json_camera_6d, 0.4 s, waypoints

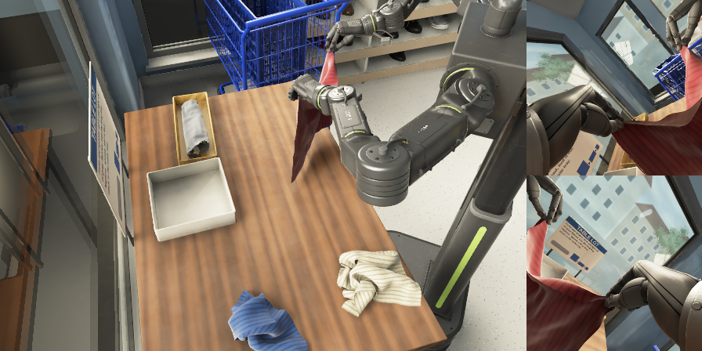R 211 -392 1347, -54 60 59, -84 -32 -45, 0, tips 10 32 106, 15 41 105, 3 41 107, -11 38 102, -23 39 92. L 103 -223 1195, -29 21 93, 48 87 -4, 0, tips 12 -34 104, 17 -40 105, 2 -39 106, -11 -38 103, -24 -40 92. Base. Camera 1906, -3 -67 -74
{"right": {"position": [0.211, -0.392, 1.347], "rotation": [0.078, 0.735, -0.673, -0.837, -0.319, -0.445], "gripper": 0.000, "thumb": [0.010, 0.032, 0.106], "index": [0.015, 0.041, 0.105], "middle": [0.003, 0.041, 0.107], "ring": [-0.011, 0.038, 0.102], "little": [-0.023, 0.039, 0.092]}, "left": {"position": [0.103, -0.223, 1.195], "rotation": [0.825, -0.438, 0.357, 0.483, 0.875, -0.040], "gripper": 0.000, "thumb": [0.012, -0.034, 0.104], "index": [0.017, -0.040, 0.105], "middle": [0.002, -0.039, 0.106], "ring": [-0.011, -0.038, 0.103], "little": [-0.024, -0.040, 0.092]}, "base": [0.000, 0.000, 0.000]}

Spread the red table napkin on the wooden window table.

{"right": {"position": [0.212, -0.393, 1.346], "rotation": [0.078, 0.735, -0.673, -0.836, -0.320, -0.446], "gripper": 0.000, "thumb": [0.015, 0.058, 0.096], "index": [0.017, 0.029, 0.100], "middle": [0.004, 0.033, 0.103], "ring": [-0.011, 0.038, 0.102], "little": [-0.023, 0.039, 0.092]}, "left": {"position": [0.104, -0.223, 1.195], "rotation": [0.825, -0.438, 0.357, 0.481, 0.876, -0.040], "gripper": 0.000, "thumb": [0.015, -0.052, 0.096], "index": [0.016, -0.031, 0.100], "middle": [0.004, -0.032, 0.102], "ring": [-0.011, -0.038, 0.102], "little": [-0.023, -0.040, 0.092]}, "base": [0.000, 0.000, 0.000]}
